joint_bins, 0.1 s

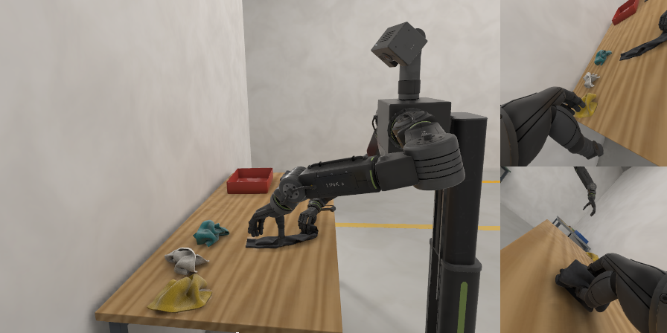R joints 3 43 -23 64 -53 64 65, 395 -280 19, 18 47 -86, 31 81 50, 2, tips 14 37 102, 18 52 105, 4 52 105, -11 48 102, -23 48 92. L joints 62 89 -77 112 96 -36 -18, 459 354 272, 7 -5 -100, -82 57 -8, 66, tips 12 0 104, 18 -78 105, 4 -79 105, -11 -79 102, -23 -80 90. Torso joints 862. Base. Camera 302 1256 676, 21 -95 -22, -98 -20 -6

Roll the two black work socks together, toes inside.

127 132 125 136 124 122 136 0 128 128 128 128 128 128 128 128 128 128 128 128 128 128 128 128 128 128 128 128 128 128 209 128 128 128 128 128 128 128 128 128 128 128 128 128 128 128 128 128 128 128
